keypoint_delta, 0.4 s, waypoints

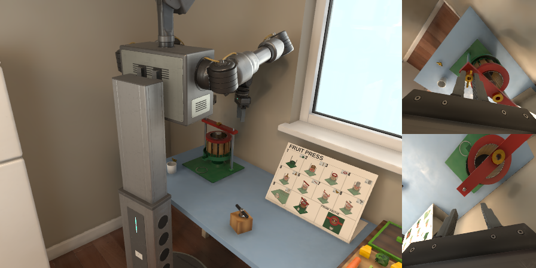R 217 576 1563, -1 100 0, -19 0 98, 54. L 35 618 1722, 0 100 0, 95 0 -32, 17. Base. Camera 1667, 0 40 92, 100 -1 0

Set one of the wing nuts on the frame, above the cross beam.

R500500499500500501500500501 L500504500485500505516500494 B500500500
